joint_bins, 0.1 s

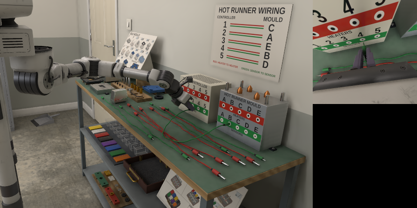R joints -48 87 95 97 133 61 -62, 924 -2 67, 71 3 -71, 2 -100 -2, 11. Torso joints 634. Base. Camera 147 -995 505, 48 82 -32, 87 -50 3

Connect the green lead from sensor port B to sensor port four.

128 128 128 127 127 127 130 0 128 128 128 128
